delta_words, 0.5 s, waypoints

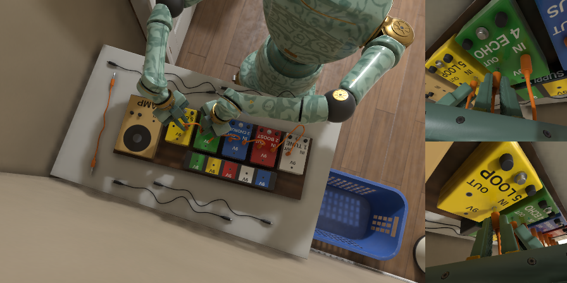R -96 1047 241, 40 81 -42, 70 2 71, 12. L -30 1047 225, -42 89 -19, 44 2 -90, 13. Base. Camera 1944, 0 98 17, 100 0 0

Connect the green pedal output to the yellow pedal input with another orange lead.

R down 17 tipaway 0 close 12 L left 1 down 16 tipaway 0 close 13 B500500500
